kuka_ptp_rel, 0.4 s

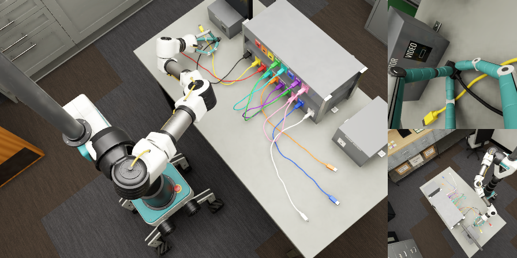R joints 73 -16 -119 69 26 -77 -65, 658 262 13, 80 -4 -59, -59 2 -81, 9, tips 0 -5 195, 14 4 198, -13 3 198. Torso joints 396. Base. Camera 144 -611 1428, 11 38 -92, 79 -60 -15

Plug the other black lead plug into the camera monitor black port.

PTP_REL {A1 1.06, A2 0.44, A3 0.82, A4 1.49, A5 0.24, A6 -0.74, A7 -0.44}
GRIP(8.5)
